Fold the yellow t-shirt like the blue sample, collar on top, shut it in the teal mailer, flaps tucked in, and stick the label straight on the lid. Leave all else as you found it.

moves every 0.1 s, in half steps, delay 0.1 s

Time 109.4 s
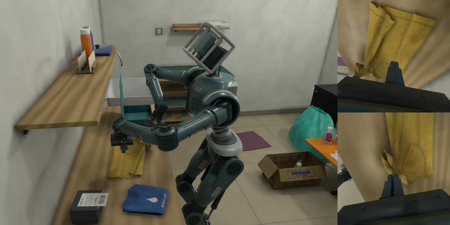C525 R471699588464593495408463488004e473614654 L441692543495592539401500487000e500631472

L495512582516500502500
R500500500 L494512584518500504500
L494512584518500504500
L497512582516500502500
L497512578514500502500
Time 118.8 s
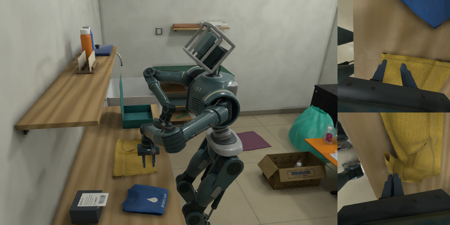C525 R482704590463593495408462488004e472620654 L476707528500600501401500487037e506629463

L514528502
L514526502
L512524500
L508518499
L504510501
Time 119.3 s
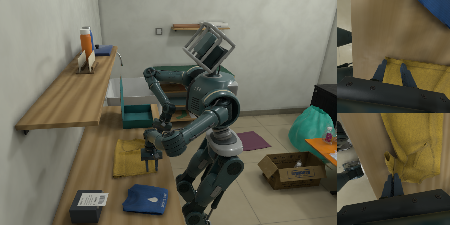C525 R482704590463593495408462488004e472620654 L479714528500600501401500487037e507633463

hold
hold
L502504500500500498494
L500504500500500498490
L498506498500500500490
L498506498500500500491
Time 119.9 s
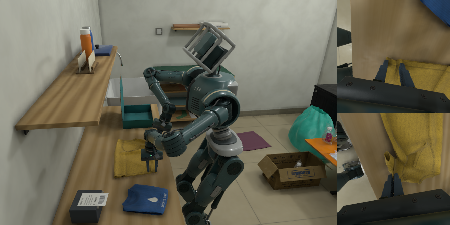C525 R482704590463593495408462488004e472620654 L479715529499600501401500487027e507633463

L498504498
L498504500498500498491
L496506497498500500491
L498506498500500500495
L498504498500500500495
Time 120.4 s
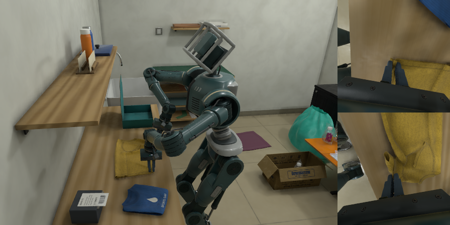C525 R482704590463593495408462488004e472620654 L478715528499600500401499487010e507633464

L496506497
hold
L496504497
L496506497500500498490
hold
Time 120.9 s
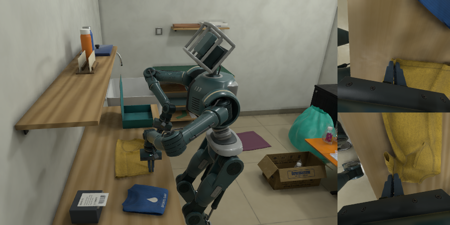C525 R482704590463593495408462488004e472620654 L478715528499600500401499487004e507633464

hold
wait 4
R498498500500500498500 L499502496
R498498502501500496500 L499500494
R498496502501500496500 L499498492
R498494502501500494500e502484502 L499494490
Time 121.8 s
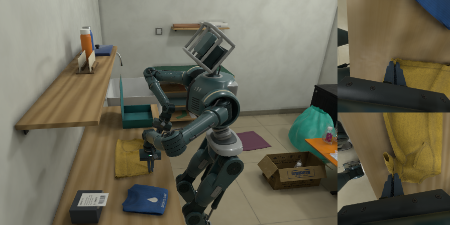C525 R482703591464593495408464488004e472620654 L478714528500600500401500487004e507633463

R498494502501500494500 L500492488
R497496504501500494500 L500492488
R497496504501500494500 L499492490
R498494502501500494500 L499490490
R498494502501500494500 L500490488
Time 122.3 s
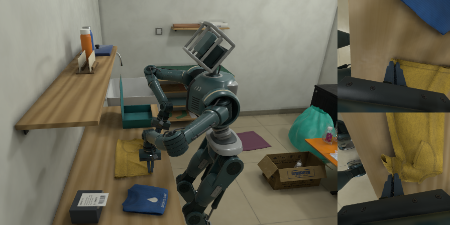C525 R481702591469595495406469487004e473616656 L478713525500600500401500487004e509631461

R498496502501500494500 L499492490
R498496502501500494500 L499494492
R498496502501500496500 L501496494
R500498502 L501496496
hold
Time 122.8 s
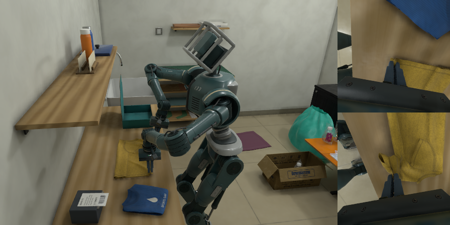C525 R481701592474597496404474487004e474614658 L478711522500600500401500487004e511630460

hold
hold
hold
R496494499500500498500 L498500500
R490486499501500494500 L496496497
R484480498501500492500 L496494497
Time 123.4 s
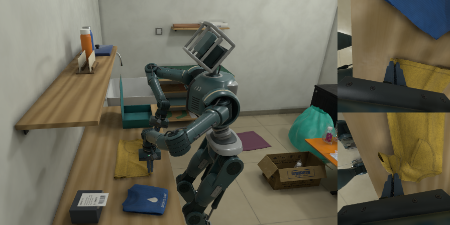C525 R480700592475597496404475487004e474614658 L477710522500600500401500487004e511630459

R482478496501500492500 L494494497
R480478495501500492500 L494492497
R480478497501500492500 L494492497
R478480497501502492500 L494494497
R480484495501500490500 L492496497
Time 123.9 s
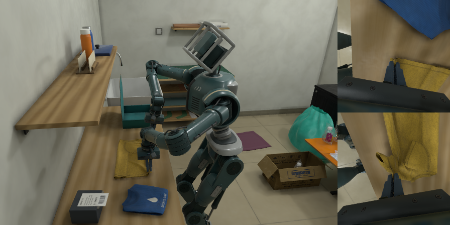C525 R475694591483598497402483487004e475609660 L476708521500600500401500487004e511629459

R478488495501500490500 L492496499
R475490494501500490500 L492496499500500498500
R474492496502500488500 L492496499
R474492496502500488500 L492496499501500496500
R473494494502500488500 L490496499501500494500
